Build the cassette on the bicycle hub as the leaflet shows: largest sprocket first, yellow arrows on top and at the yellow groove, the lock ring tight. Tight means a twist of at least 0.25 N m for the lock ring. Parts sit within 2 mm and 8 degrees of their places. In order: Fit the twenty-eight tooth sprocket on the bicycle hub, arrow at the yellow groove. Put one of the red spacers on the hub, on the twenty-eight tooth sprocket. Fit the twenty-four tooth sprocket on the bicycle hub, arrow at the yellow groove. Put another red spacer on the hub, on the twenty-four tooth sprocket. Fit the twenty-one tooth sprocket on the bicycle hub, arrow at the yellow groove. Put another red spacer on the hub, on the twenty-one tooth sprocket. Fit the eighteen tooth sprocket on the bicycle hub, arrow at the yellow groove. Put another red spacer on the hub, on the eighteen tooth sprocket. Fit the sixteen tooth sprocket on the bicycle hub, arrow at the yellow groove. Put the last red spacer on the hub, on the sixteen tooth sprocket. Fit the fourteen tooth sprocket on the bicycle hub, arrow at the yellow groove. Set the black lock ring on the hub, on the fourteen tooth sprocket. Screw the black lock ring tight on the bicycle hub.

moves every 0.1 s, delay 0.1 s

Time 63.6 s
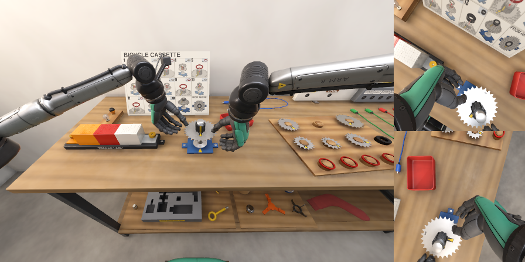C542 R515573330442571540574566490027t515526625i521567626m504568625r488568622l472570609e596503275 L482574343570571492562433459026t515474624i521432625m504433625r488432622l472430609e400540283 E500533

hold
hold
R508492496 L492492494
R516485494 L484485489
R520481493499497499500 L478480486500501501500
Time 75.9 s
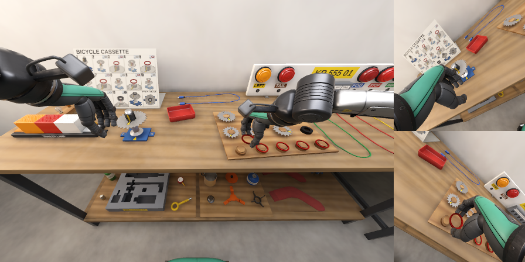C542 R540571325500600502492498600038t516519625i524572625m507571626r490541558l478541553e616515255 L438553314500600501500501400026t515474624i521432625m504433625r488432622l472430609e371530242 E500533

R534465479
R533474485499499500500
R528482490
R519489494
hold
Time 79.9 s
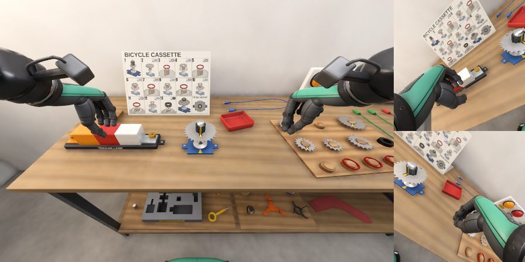C542 R558553315500600501491499600000t515541624i524551625m507550626r490540565l478539559e624525236 L438553314500600501500501400026t515474624i521432625m504433625r488432622l472430609e371530242 E500533

R510500495500505500500t500494500i501507501m501507501
R522501490500510500500t500479501i502522502m501521502r500500502l500500501
R535502484500515500500t500473501i500532500m501531501l500500502
R545503479500519500500t500473500i501527499m499524499r500500502
R555503475500523500500i498516497m499516498
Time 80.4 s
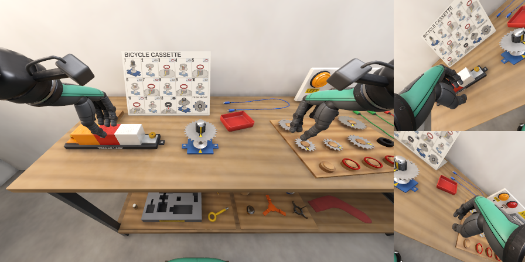C542 R566554311500600501503499600027t515526625i525568628m507568627r490540565l479539558e626531230 L438553314500600501500501400026t515474624i521432625m504433625r488432622l472430609e371530242 E500533

R562503472499527499500i499506499r500500501e497539460
R567504470499529499500e491538464
R568504470499530499500e489534465
R569504469499530500500e487523465
R570504469499530500500e488509462
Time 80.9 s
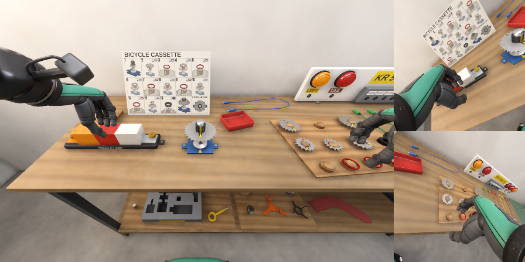C542 R597555298500600501548499588060t515509625i524584626m506584625r490540566l479539559e623550211 L438553314500600501500501400026t515474624i521432625m504433625r488432622l472430609e371530242 E500533

R571504468499530499500e488496463
R570504468499531499500e490489465
R570502469499531499500e492485473
R570504469499530499500e494490483
R570503469500530498500e495494489
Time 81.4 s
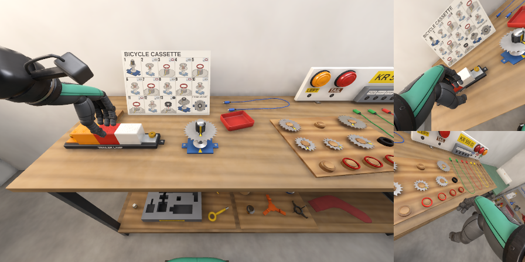C542 R632557282499600500586501552060t515509625i524584626m506584625r490540566l479539559e617549193 L438553314500600501500501400026t515474624i521432625m504433625r488432622l472430609e371530242 E500533

R569509467499531499500e497492490
R564515464500531499500e496488488
R556527461499530499500e496492488
R538541459499530499500e492500485
R520554460500530499500e489498483
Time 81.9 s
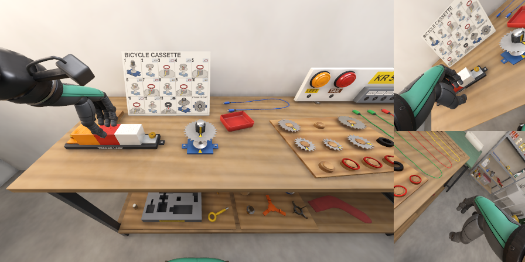C542 R664564264499600500600501502060t515509625i524584626m506584625r490540566l479539559e615545187 L438553314500600501500501400026t515474624i521432625m504433625r488432622l472430609e371530242 E500533

R499562464500531499500e488492480
R484563468500530499500e492478484
R474563471499530499500e497475491
R470563473499530500500e502479499
R466563475500531500500e506491508
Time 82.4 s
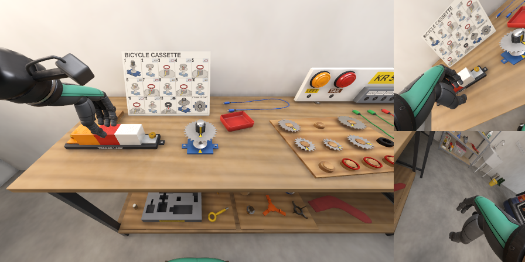C542 R664595247500600500587500451060t515509625i524584626m506584625r490540566l479539559e610539179 L438553314500600501500501400026t515474624i521432625m504433625r488432622l472430609e371530242 E500533

R464561478500531500500e509496512
R461560480500530500500e510504515
R459558482500530500500e513503520
R455557484500530500500e517499528
R452554486500530500500e521493539
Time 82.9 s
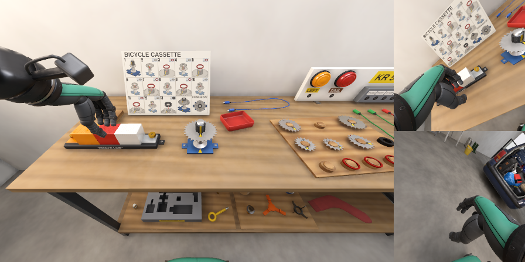C542 R645626235500600500551500414060t515509625i524584626m506584625r490540566l479539559e615537185 L438553314500600501500501400026t515474624i521432625m504433625r488432622l472430609e371530242 E500533

R450552489500530500500e523492552
R448550492500531501500e521496561
R446549495500531501500e516504566
R445548497500531500500e510512568
R444548500501530500500e502521564
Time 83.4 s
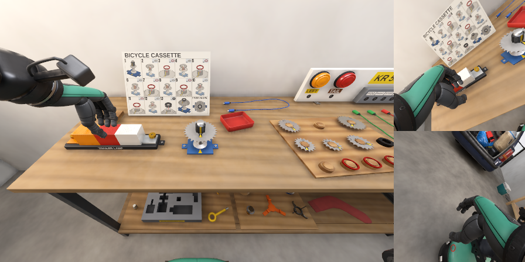C542 R619654230501600499500499400060t515509625i524584626m506584625r490540566l479539559e625536212 L438553314500600501500501400026t515474624i521432625m504433625r488432622l472430609e371530242 E500533

R443548502501530500500e495531554
R444547505501529501500e490538541
R443546506501529501500e486541533
R450541509502526501500
R459533510502521501500
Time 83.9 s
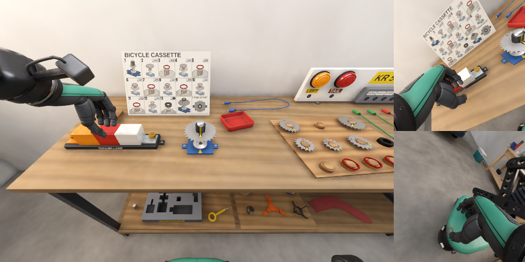C542 R591678230501600499451499413060t515509625i524584626m506584625r490540566l479539559e622552238 L438553314500600501500501400026t515474624i521432625m504433625r488432622l472430609e371530242 E500533

R468525509501516501500
R476518508501512501500
R487510504501507500500
R495504502501503500500
hold
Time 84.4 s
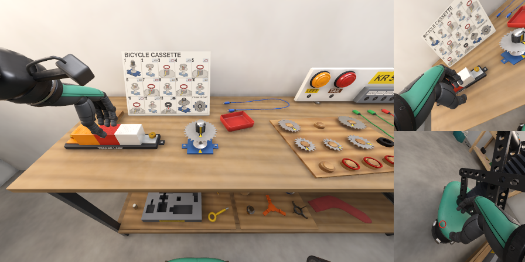C542 R576690233500600500430500429060t515509625i524584626m506584625r490540566l479539559e616563244 L438553314500600501500501400026t515474624i521432625m504433625r488432622l472430609e371530242 E500533

hold
hold
R500501500
R500503500e501504498 L500499500e500504502
R500506500e502508497 Le500507504
R501510499e503511497 Le500510505
